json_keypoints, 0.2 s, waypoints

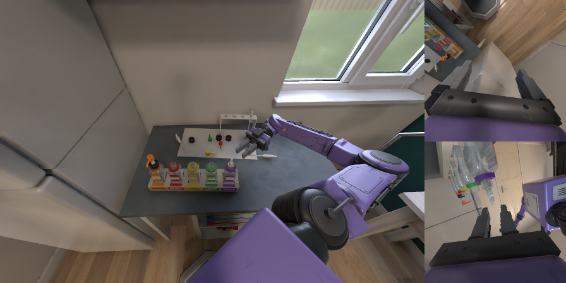R 332 -371 205, 0 98 -21, -100 1 8, 25. L 379 250 534, 0 0 -100, 0 100 0, 94. Base. Head -38 46. Camera 114 -49 652, 55 -43 -72, -61 -79 0
{"right": {"points": [332.7, -488.0, 229.9, 354.5, -370.9, 203.1, 310.1, -370.4, 206.6]}, "left": {"points": [379.3, 249.9, 653.5, 379.4, 307.0, 533.5, 379.4, 193.0, 533.5]}, "base": [0.0, 0.0, 0.000], "head": [-0.661, 0.804]}

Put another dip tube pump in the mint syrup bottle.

{"right": {"points": [313.9, -553.3, 245.5, 344.5, -456.6, 176.6, 295.7, -447.6, 186.1]}, "left": {"points": [379.3, 249.4, 653.5, 379.4, 306.6, 533.6, 379.4, 192.6, 533.5]}}
